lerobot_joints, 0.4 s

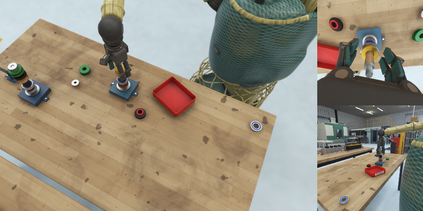R joints 124 26 68 100 120 80 49, 702 0 152, 0 0 -100, 28 -96 0, 68. Torso joints 396. Camera 805 639 966, -20 -44 -87, -92 39 1
{"j1.pos": 124.5, "j2.pos": 26.1, "j3.pos": 68.0, "j4.pos": 100.2, "j5.pos": 119.6, "j6.pos": 80.4, "j7.pos": 48.9, "grip.pos": 61, "t1.pos": 396.2}

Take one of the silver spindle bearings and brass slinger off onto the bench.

{"j1.pos": 124.4, "j2.pos": 26.1, "j3.pos": 67.9, "j4.pos": 100.4, "j5.pos": 119.4, "j6.pos": 80.1, "j7.pos": 49.1, "grip.pos": 25, "t1.pos": 396.3}
